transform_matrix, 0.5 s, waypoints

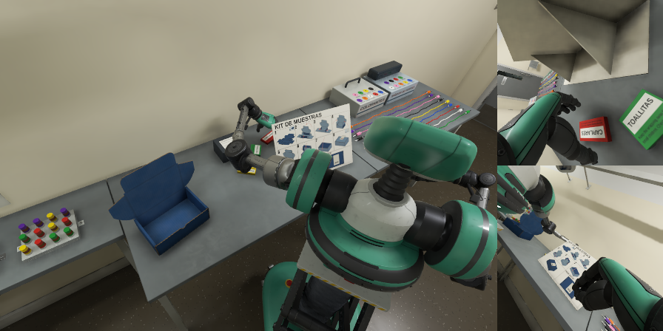R 425 -141 974, -2 67 -74, -1 74 67, 0, tips 14 44 123, 22 52 126, 4 50 125, -12 51 121, -27 53 109. L 511 525 868, 37 5 -93, -19 98 -2, 90, tips 15 6 124, 21 -99 125, 4 -99 125, -13 -100 121, -28 -99 105. Base. Camera -498 146 1752, 62 30 -73, 46 -89 3
right matrix: -1.000 -0.011 -0.016 0.425 -0.019 0.741 0.671 -0.141 0.004 0.671 -0.742 0.974; gripper: 0.000; thumb: 0.014 0.044 0.123; index: 0.022 0.052 0.126; middle: 0.004 0.050 0.125; ring: -0.012 0.051 0.121; little: -0.027 0.053 0.109
left matrix: -0.909 -0.188 0.373 0.511 -0.182 0.982 0.052 0.525 -0.376 -0.020 -0.927 0.868; gripper: 0.090; thumb: 0.015 0.006 0.124; index: 0.021 -0.099 0.125; middle: 0.004 -0.099 0.125; ring: -0.013 -0.100 0.121; little: -0.028 -0.099 0.105
base: 0.000 0.000 0.000

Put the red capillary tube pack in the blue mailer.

right matrix: -1.000 -0.011 -0.016 0.426 -0.019 0.741 0.671 -0.142 0.005 0.672 -0.741 0.974; thumb: 0.014 0.044 0.122; index: 0.022 0.050 0.125
left matrix: -0.914 -0.130 0.385 0.550 -0.120 0.992 0.050 0.525 -0.388 -0.001 -0.922 0.822
